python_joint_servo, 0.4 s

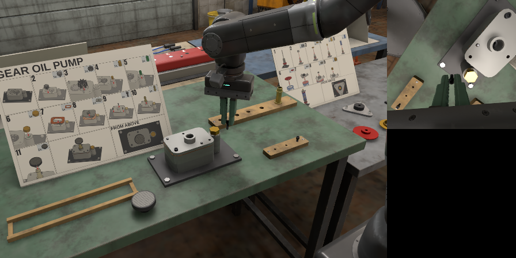R joints -32 21 87 0 72 -99, 462 174 970, 0 1 -100, 76 65 0, 8. Torso joints 352. Camera -122 593 1401, 74 -40 -54, -49 -87 -3
arm.servo_j([-0.554, 0.359, 1.522, 0.008, 1.257, -1.733])
arm.gripper.move(0.008)
torso.move(0.352)

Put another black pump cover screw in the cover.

arm.servo_j([-0.615, 0.430, 1.446, 0.013, 1.262, -2.289])
arm.gripper.move(0.000)
